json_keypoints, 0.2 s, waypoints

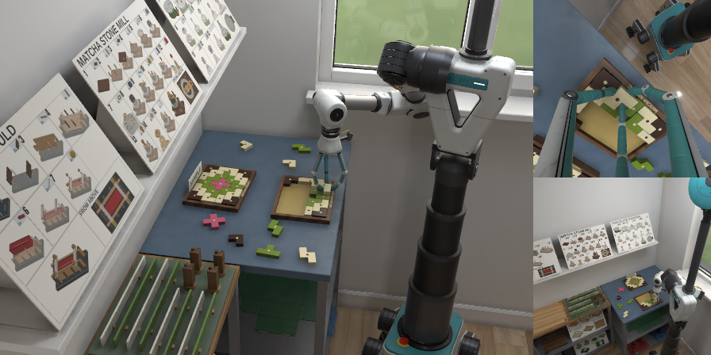R 20 -403 921, 0 0 -100, 86 50 0, 26, tips 0 -20 199, 16 10 199, -17 10 200. Base. Camera 1787 285 2198, -74 -39 -55, -46 89 0
{"arm": {"points": [19.4, -402.5, 1040.6, -0.3, -414.5, 920.6, 39.7, -391.2, 920.6], "thumb": [0.0, -19.5, 199.3], "index": [16.3, 9.7, 199.3], "middle": [-17.5, 10.1, 199.6]}, "base": [0.0, 0.0, 0.000]}

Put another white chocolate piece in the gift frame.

{"arm": {"points": [18.5, -403.3, 1037.7, 5.2, -410.7, 917.6, 32.9, -394.4, 917.8], "thumb": [0.0, -15.0, 197.9], "index": [13.2, 6.9, 198.3], "middle": [-11.9, 6.4, 197.9]}, "base": [0.1, 0.1, 0.001]}
